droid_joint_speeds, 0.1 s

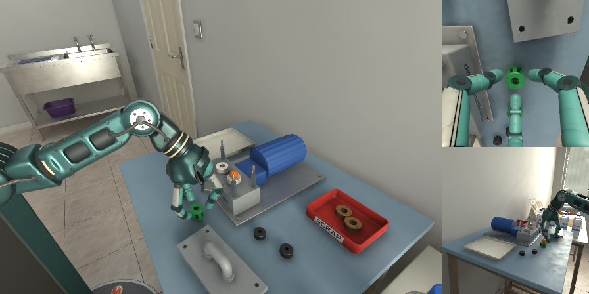R joints -41 2 106 -15 -70 -158, 378 226 41, 0 0 -100, -94 -33 0, 44, tips 0 -30 152, 26 15 152, -26 15 152. Torso joints 781. Base. Camera 590 -107 435, -32 79 -52, 94 34 -6

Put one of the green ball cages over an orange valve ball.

[0.00, -0.02, -0.07, -0.01, 0.09, 0.03, 0.70, 0.000, 0.000, 0.000, 0.000, 0.000, 0.000, 0.000, 0.000, 0.000, 0.000, 0.000, 0.000, 0.00]
